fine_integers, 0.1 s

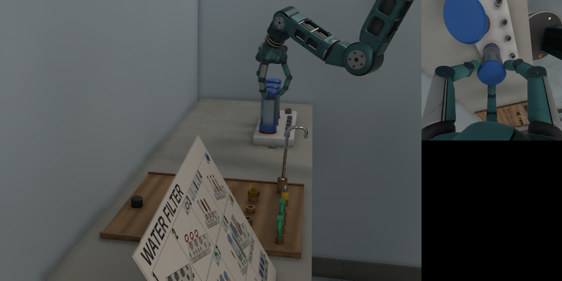R 498 -140 169, 0 0 -100, -79 62 0, 53, tips 0 -35 153, 30 17 153, -31 18 153. Base. Camera -17 1489 554, 38 -87 -31, -91 -41 1
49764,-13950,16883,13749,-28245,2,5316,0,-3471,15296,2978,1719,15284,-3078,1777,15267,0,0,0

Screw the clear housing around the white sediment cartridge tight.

49775,-13950,16815,10059,-29755,0,3619,0,-2622,14987,1825,1068,14882,-1822,1073,14862,-6,-1,4
